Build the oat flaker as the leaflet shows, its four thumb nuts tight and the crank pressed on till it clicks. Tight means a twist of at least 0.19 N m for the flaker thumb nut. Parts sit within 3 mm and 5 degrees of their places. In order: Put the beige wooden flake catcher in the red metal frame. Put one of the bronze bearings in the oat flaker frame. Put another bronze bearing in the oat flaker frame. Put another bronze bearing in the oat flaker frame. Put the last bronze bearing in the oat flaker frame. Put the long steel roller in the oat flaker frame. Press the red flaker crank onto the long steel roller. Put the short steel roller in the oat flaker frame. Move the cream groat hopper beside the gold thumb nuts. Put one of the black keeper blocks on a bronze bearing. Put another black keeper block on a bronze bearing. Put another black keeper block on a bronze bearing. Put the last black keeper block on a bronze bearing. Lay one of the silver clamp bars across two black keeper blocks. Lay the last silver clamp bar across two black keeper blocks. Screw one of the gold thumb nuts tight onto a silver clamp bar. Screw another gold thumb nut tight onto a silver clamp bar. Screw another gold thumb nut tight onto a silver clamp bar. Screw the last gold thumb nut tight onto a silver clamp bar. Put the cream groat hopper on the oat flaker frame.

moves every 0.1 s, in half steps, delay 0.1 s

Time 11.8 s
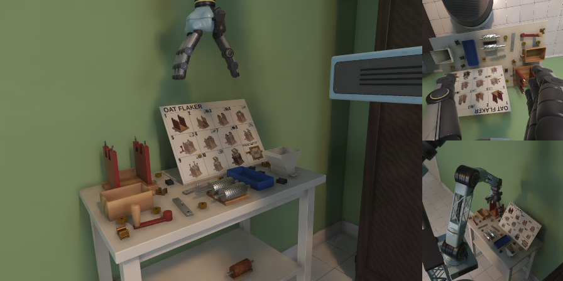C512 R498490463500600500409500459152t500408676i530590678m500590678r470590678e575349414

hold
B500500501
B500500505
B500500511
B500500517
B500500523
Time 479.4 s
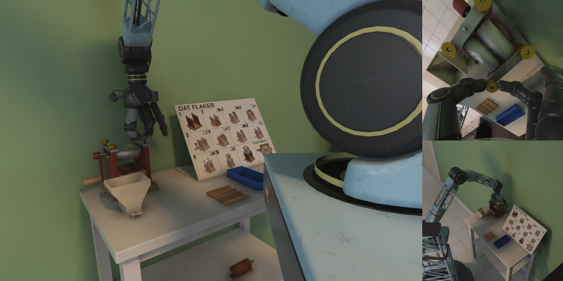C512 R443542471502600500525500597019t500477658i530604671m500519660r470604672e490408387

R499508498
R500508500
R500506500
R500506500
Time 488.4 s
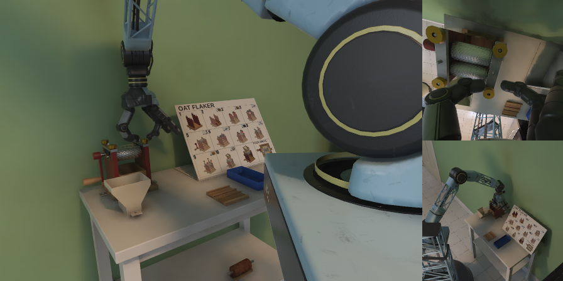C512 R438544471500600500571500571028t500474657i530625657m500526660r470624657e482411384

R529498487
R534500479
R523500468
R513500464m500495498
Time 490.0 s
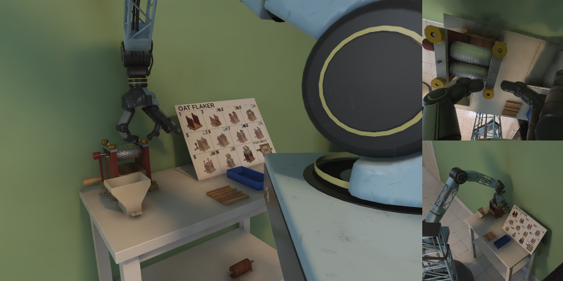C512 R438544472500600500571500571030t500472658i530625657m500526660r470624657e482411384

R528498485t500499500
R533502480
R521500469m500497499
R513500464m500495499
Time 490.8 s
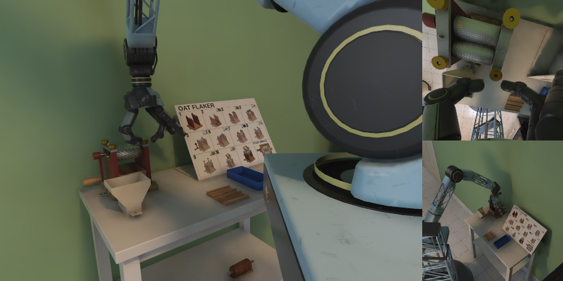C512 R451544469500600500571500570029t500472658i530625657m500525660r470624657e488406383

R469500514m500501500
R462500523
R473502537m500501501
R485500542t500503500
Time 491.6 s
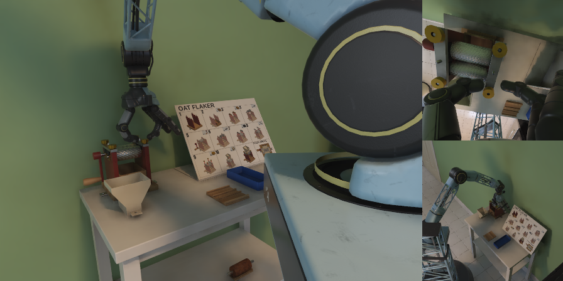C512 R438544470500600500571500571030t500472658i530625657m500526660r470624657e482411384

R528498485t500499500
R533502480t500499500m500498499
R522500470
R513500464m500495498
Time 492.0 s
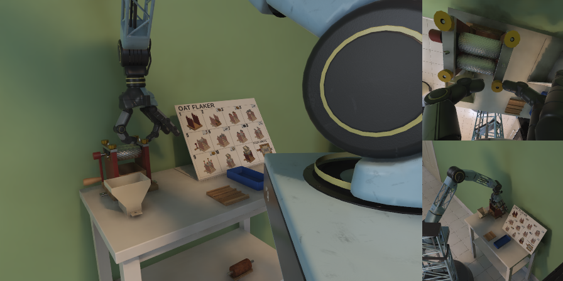C512 R444543467500600500571500571035t500472658i530625657m500530662r470624657e485407382

R515500479m500494497
R524498504m500493497
R515500528m500495498
R488500535t500499500m500500501
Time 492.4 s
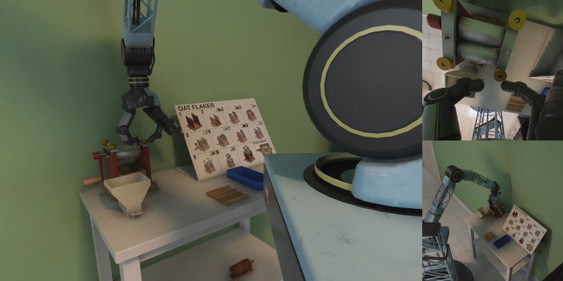C512 R447543466500600500571500570030t500472658i530625657m500525659r470624657e487406382

R478502525500478500500m500500501
R488502512500446500500t500502499i500498502m500497499r500497502
R501502502500426500500t500502500i500499500m500501500r500501500
R501502497500422500500t500501500m500500501
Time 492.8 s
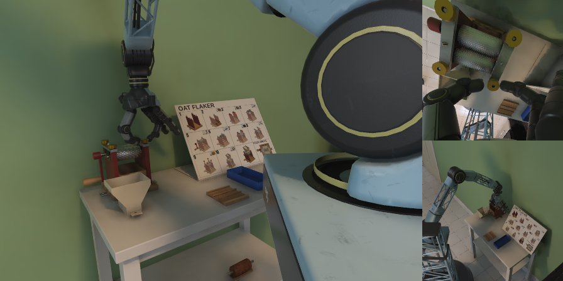C512 R444544470500600500550500587028t500472657i530624657m500523659r470623658e488408386

R499502498500436500500t500503500i500501499m500498501
R501500502500460500500t500505501m500496501
R502500499501480502500t500505500m500495500
Rt500504500m500495500
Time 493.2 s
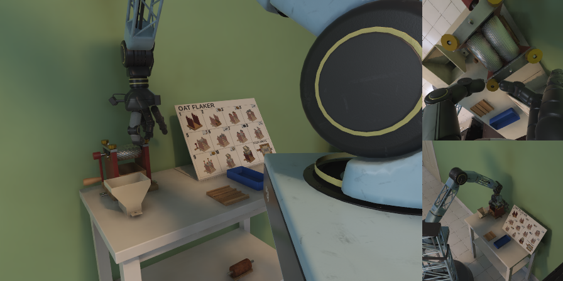C512 R444544470500600500509500600022t500476658i530622659m500521660r470624657e492408388

R500500500500500500500t500499499m500499499
Rt500505497i500499500m500488494r500496504
Rt500512493i500496503m500478487r500493506
R499500498500502500500t500516491i500493506m500474483
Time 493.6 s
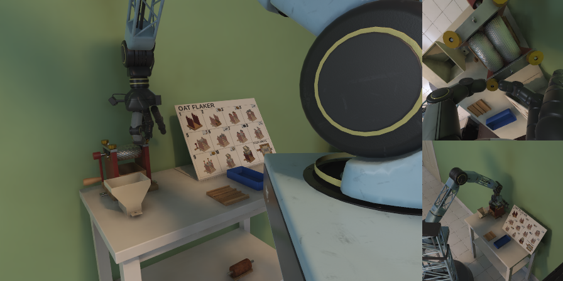C512 R444544470500600500509500600018t500477657i530619662m500519659r470622660e492408389

R499498498500506500500t500515492i500493505m500475485r500492506
R499498498500524500500t500516492i500495504m500474485r500492506
R499498498500546500500t500514493i500495503m500477487r500492506
R500498500500560500500t500511495i500493504m500480490r500492505
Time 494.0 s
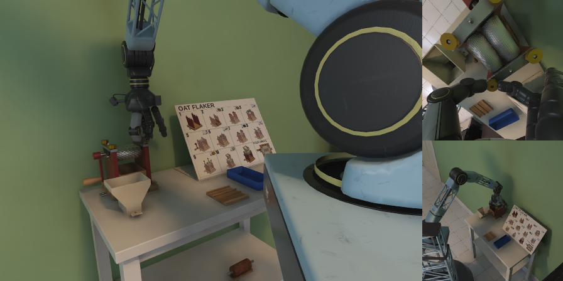C512 R444545470500600500522500598017t500478657i530612668m500518659r470614666e490408387

R500498500500564500500t500513494i500495503m500477488r500492505
R500498500500564500500t500515492i500493504m500475485r500492505e483502487
R499500498500564500500i500493504m500474484r500492505
R500500500500564500500r500492504
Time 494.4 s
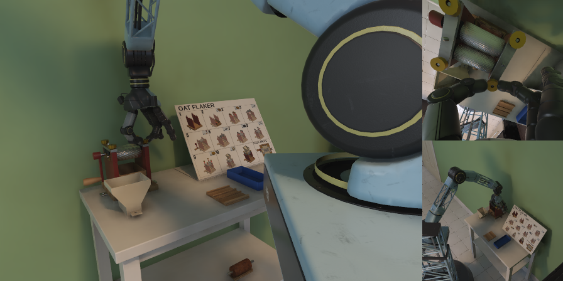C512 R444544470499600500570500572017t500478657i530603673m500518659r470603673e485409384

R500498500500564500500t500515492i500496502r500495502
R500498500500562500500i500497501r500497501
R500500500500562500500r500496501
R500500500500564500500i500498501
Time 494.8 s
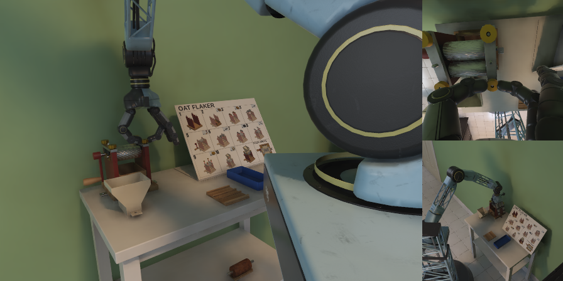C512 R444544470499600500593501537017t500478657i530598675m500518659r470597675e480410381

R499500498500564500500i500497501
R500500500499562498500
R500500500499562498500
R500500500500546500500
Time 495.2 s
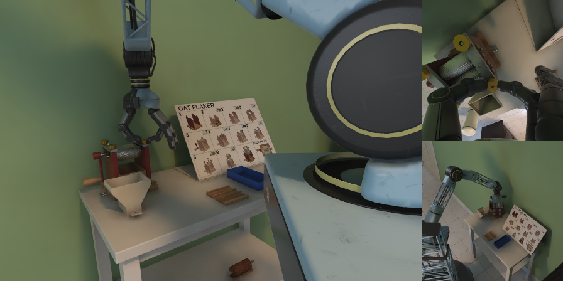C512 R444544470500600500598500482017t500478657i530595676m500518659r470594676e475412378

R499500498500520500500
hold
Rt500514493i500499500m500476486
Rt500511495i500498501m500480490r500499501
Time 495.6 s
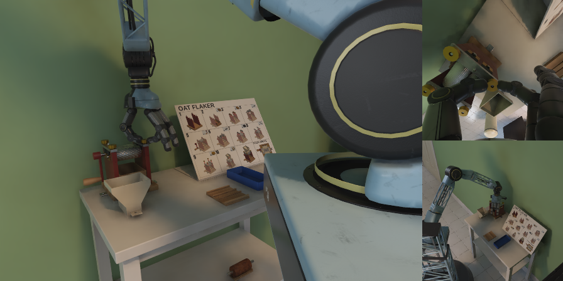C512 R445544470500600500596500474017t500478657i530594676m500518659r470594676e474413377

R500500500500498500500t500505498i500499500m500490496
R500500500500496500500t500500499i500501500m500499500r500500499
R500500500500492500500t500499500m500499500r500500499
R500500500500490500500m500500499
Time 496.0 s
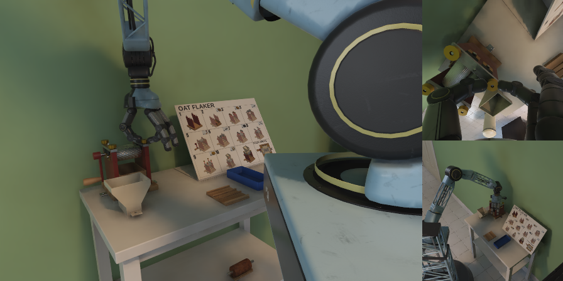C512 R444544470500600500597500477020t500477657i530595676m500520660r470593676e474412377

R500500500501468502500t500499499m500500499r500501500
R500500500503432501500i500502499m500501499r500503499
R500500500502412499500t500495500m500504500e538486524
R500498500500406500500t500495500m500504500
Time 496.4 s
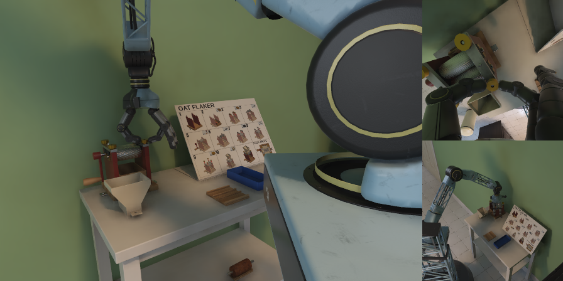C512 R444545470500600501598500521024t500475657i530596676m500522660r470595675e479410380

R500498500500406500500
R500500500500406500500t500499501i500508496r500508496
R497500499500406500500i500517490r500514493
R500498500500406500500i500519488r500521488
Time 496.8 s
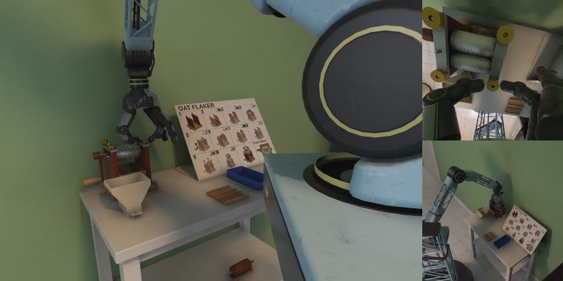C512 R444544470500600500552500586029t500472657i530607670m500525660r470606670e487408385

R502498499500408500500i500518488
R500498500500434500500i500512491r500513491
R500500500500468500500t500501500i500509493m500499500r500509492
R499500498498486501500t500505500m500496500
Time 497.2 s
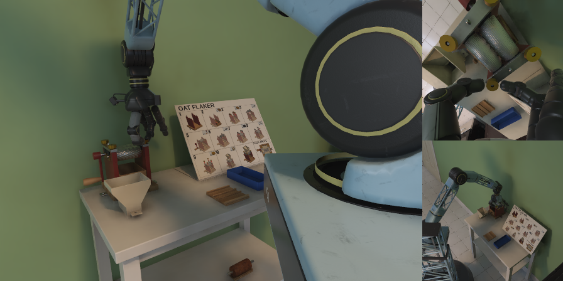C512 R444544470500600501513499599029t500473658i530622659m500525660r470622659e491408388

R499500498498492501500m500495500
R500500500500494500500
Rt500503500m500495500
Rt500499499m500498499
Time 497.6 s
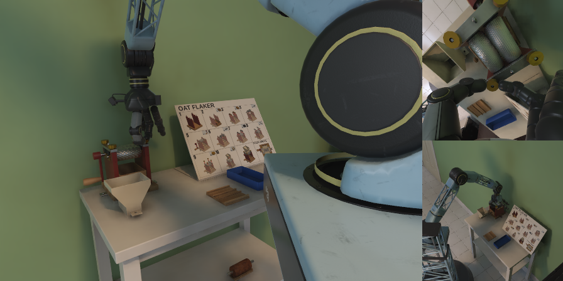C512 R444544470500600500508500600020t500477658i530625657m500521660r470619662e492408389

Rt500506496i500497502m500487493r500503498
Rt500512493i500493506m500478487r500499501
R502500499500504500500t500515492i500492506m500474484r500495504
R502498499500510500500i500492506m500476486r500492506
R501498497500528500500t500516492i500492506m500474485r500491506
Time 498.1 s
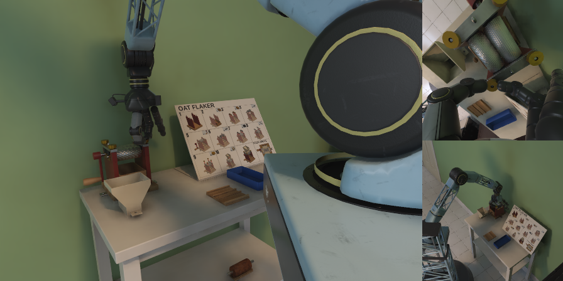C512 R444544470500600500511500599016t500478656i530618663m500518658r470617664e491408389

R501498497500550500500i500492505r500493505
R502498499500562500500i500492505r500492505
R500500500500564500500i500492505r500492505
R500500500500564500500t500515492i500492505r500494503
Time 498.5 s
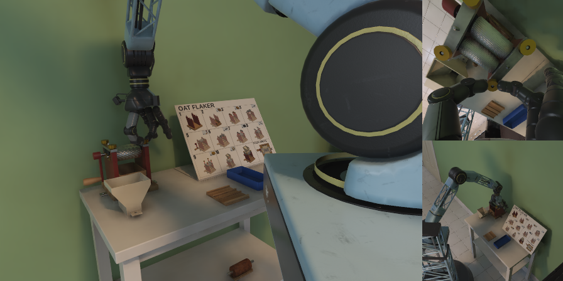C512 R444544470500600500547500588016t500479656i530608669m500519659r470607670e487408386

R502500499500564500500i500492505r500495503
R502500499500564500500i500491504r500496502
R502500499500564500500i500494503r500495502
R502500499500562500500
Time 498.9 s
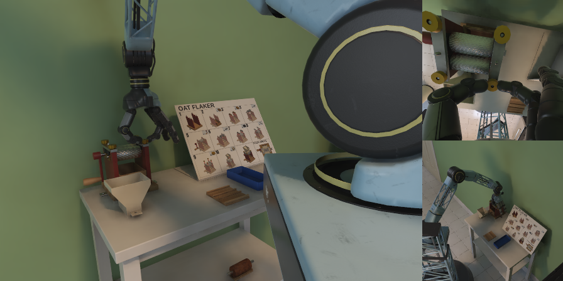C512 R444544470499600500586501550016t500479657i530597675m500518659r470600674e482410382

R501500497500562500500i500497501r500497501e483504487
R501500497500564500500r500497501
R502500499500564500500
R501500497500562500500
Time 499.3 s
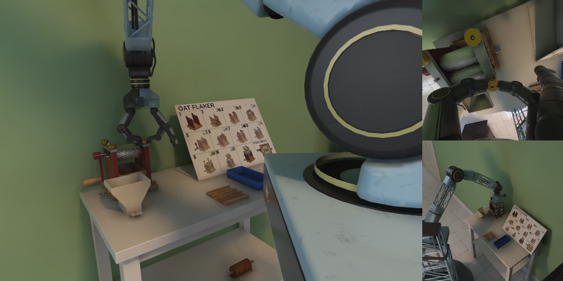C512 R444544470499600500600501510016t500479657i530594676m500518659r470596675e478411379

R501500497500560500500
R499500498500540500500
R499500498501516497500
hold
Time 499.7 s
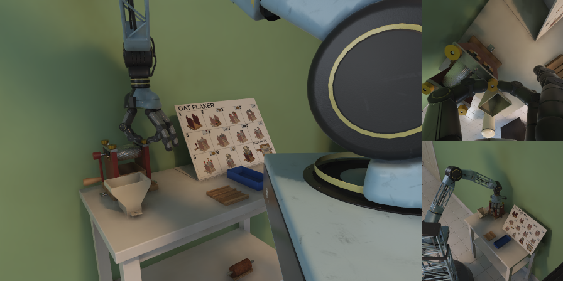C512 R445544470500600500596501473016t500479657i530594676m500518659r470595676e474412377

R499500498500498500500
hold
hold
R499500498500496500500t500513493m500477487
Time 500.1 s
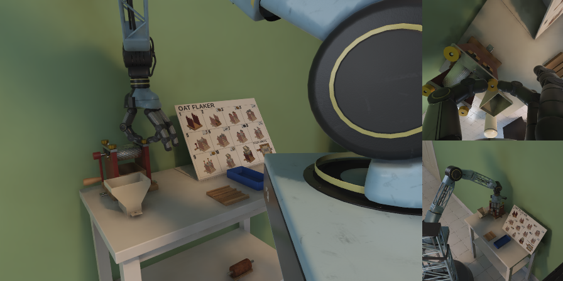C512 R444544470500600500596500474016t500479657i530594676m500518659r470595676e474412377

R499500498500494500500t500505498m500490496
R499500498500492500500t500499500m500499500
R499500498500484500500m500499500
R500500500500454500500t500499500m500500499
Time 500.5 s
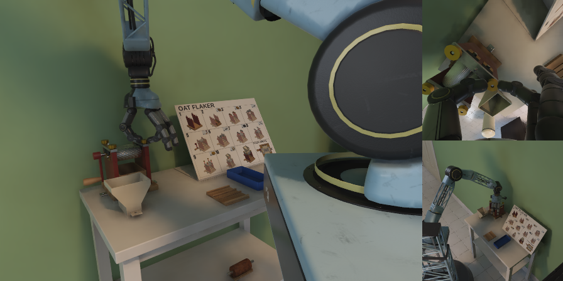C512 R444544470499600500598500478019t500478657i530594676m500520660r470595676e475412378

R500500500502422499500m500500499
R500500500501406502500t500498500i500502499m500502500r500502499
R499500498500404500500t500495500m500504500
R500500500500406500500
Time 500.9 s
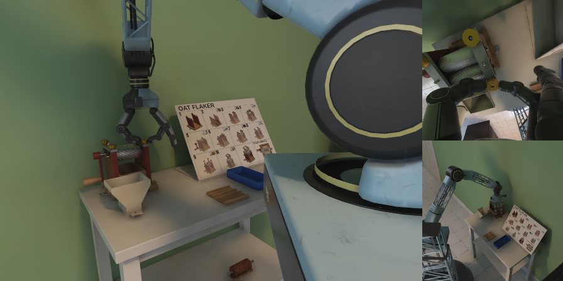C512 R444544470500600500589500545024t500475657i530595676m500522660r470596675e481410382

R500500500500406500500m500503499
R500498500501406502500t500499500i500507497m500501500r500507497e541490525
R500498500500406500500i500515492r500515492
R500498500500416500500i500517490r500516490
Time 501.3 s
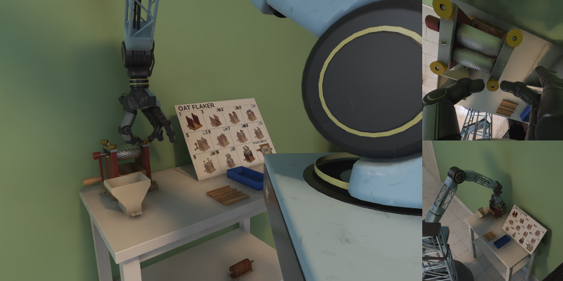C512 R444544470500600500545500589029t500472657i530599674m500525659r470600674e489408387

R499500498500448500500t500500501i500516490r500516489
R499500498500476500500t500503501i500517488m500498501r500516488
R500500500500488500500t500505501m500496501
R500500500500494500500m500495500
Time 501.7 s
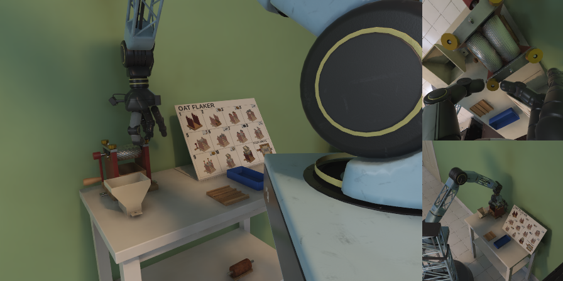C512 R444544470500600500510500599026t500474658i530623659m500524660r470623659e491408388

R502500499498498501500t500504500m500495500
Rt500498500m500495500
R500500500500500500500t500502498i500499501m500492496r500498501
Rt500509494i500496504m500483490r500494505
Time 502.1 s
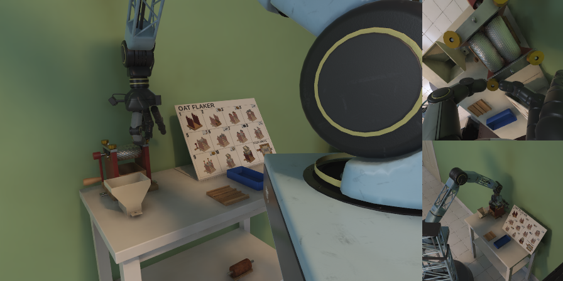C512 R444544470500600500509500600021t500476658i530624657m500520661r470624657e492408389

Rt500516491i500492507m500475484r500493506
R501498497500504500500i500491507m500475484r500492506
R499498498500516500500t500516492i500492506m500474485r500492506
R500498500500538500500i500492506r500492506
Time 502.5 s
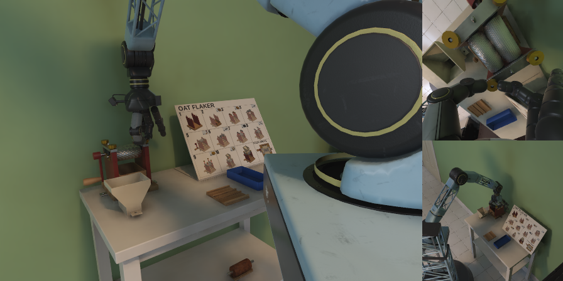C512 R444545470500600500514500599017t500478656i530615665m500518659r470615665e491408389

R500498500500556500500i500492505r500492505
R502498499500562500500i500492505r500492505
R502498499500564500500i500493504r500492505
R500498500500564500500i500493504r500492505
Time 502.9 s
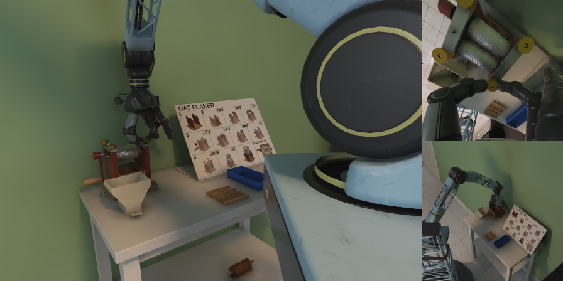C512 R444545470500600500556500583017t500478657i530606671m500518659r470606671e487409385

R500498500500564500500i500493504r500492505
R499498498500564500500
R499498498500562500500i500496502e483502487
R502498499500562500500
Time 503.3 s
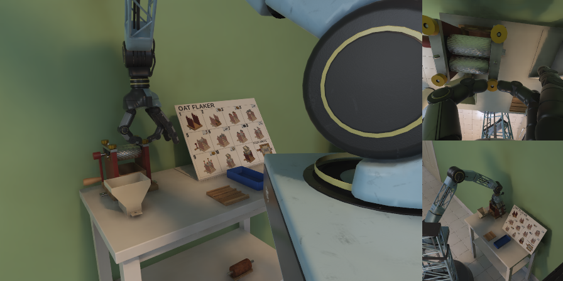C512 R444544470499600500589501546017t500479657i530599675m500518659r470598675e482410382

R502500499500562500500
R500500500500564500500i500498501m500474484
R500498500500564500500
R502498499500562500500
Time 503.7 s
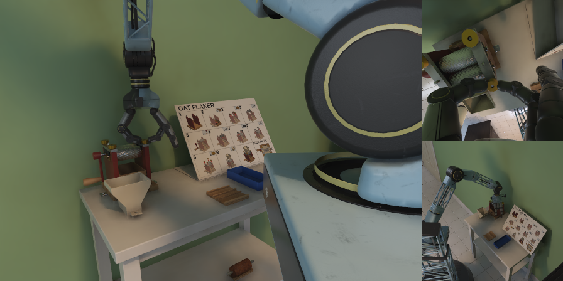C512 R444544470499600500600501505016t500478657i530598675m500518659r470598676e477411379

R499500498500554500500
R499500498500530500500
hold
hold
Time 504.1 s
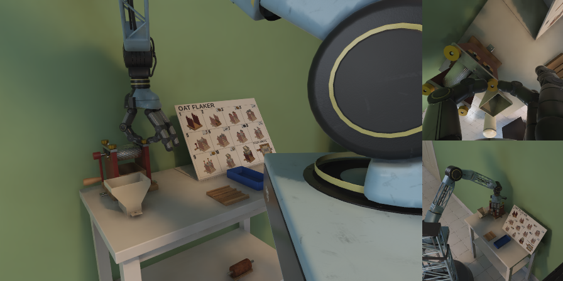C512 R444544470499600500597501474016t500479657i530597676m500518659r470598676e474412377

Rt500510495i500499500m500482491
R500498500502494499500t500502499i500499500m500495498
R500498500502490499500t500499500i500501500m500499500
R499500498500484500500i500501500m500500499
